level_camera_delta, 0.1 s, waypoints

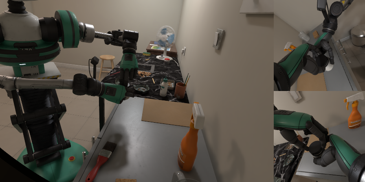R -31 339 684, 28 49 83, 95 1 -32, 49, tips 13 12 124, 23 74 125, 6 76 125, -10 43 56, -22 42 51. L -34 299 682, 0 100 -1, -3 1 100, 45, tips 15 -16 124, 24 -76 126, 6 -76 126, -10 -43 56, -22 -42 51. Camera 479, 3 44 90, 100 -8 0

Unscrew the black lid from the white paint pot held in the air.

R500500501500501500485t505537491i498484496m499481494r500500500l500500500 L501500502500498500485t502488499i499505500m500506499r500499500l500500500
